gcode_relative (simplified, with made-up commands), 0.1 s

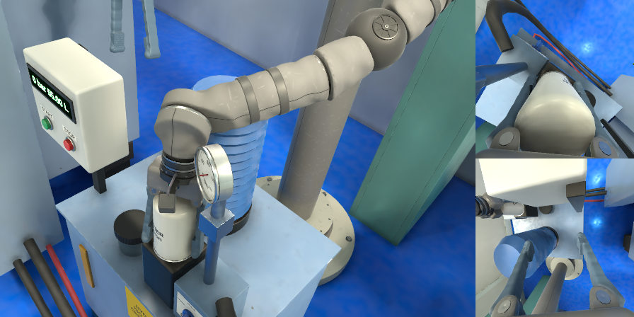R 581 -121 388, 16 30 -94, 20 -94 -27, 95. L 690 188 169, 15 10 -98, 55 -83 0, 81. Camera 953 570 791, -54 -52 -66, -76 64 12

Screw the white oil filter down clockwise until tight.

T1 G91 G1 X0.2 Y1.3 Z0.0 A0.0 B0.0 C0.1 S95.4
T2 G91 G1 X-0.5 Y1.6 Z0.0 A0.0 B0.0 C0.1 S69.8
